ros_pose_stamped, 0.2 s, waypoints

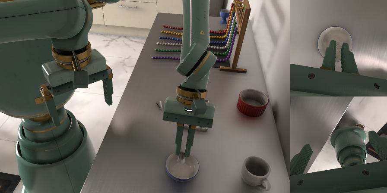R 474 28 199, 0 0 -100, 0 -100 0, 110. L 610 206 79, 30 -32 -90, -72 -69 1, 12. Camera 906 -99 582, -65 43 -63, 55 83 0
right_pose: {position: {x: 0.4736, y: 0.0279, z: 0.1989}, orientation: {x: 1.000, y: 0.000, z: -0.001, w: 0.000}}
right_gripper: {position: 0.1100}
left_pose: {position: {x: 0.6095, y: 0.2061, z: 0.0794}, orientation: {x: 0.896, y: -0.383, z: 0.204, w: 0.092}}
left_gripper: {position: 0.0117}

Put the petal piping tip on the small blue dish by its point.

right_pose: {position: {x: 0.4736, y: 0.0279, z: 0.1989}, orientation: {x: 1.000, y: 0.000, z: 0.000, w: 0.000}}
left_pose: {position: {x: 0.6112, y: 0.2079, z: 0.0687}, orientation: {x: 0.896, y: -0.383, z: 0.204, w: 0.091}}
left_gripper: {position: 0.0101}
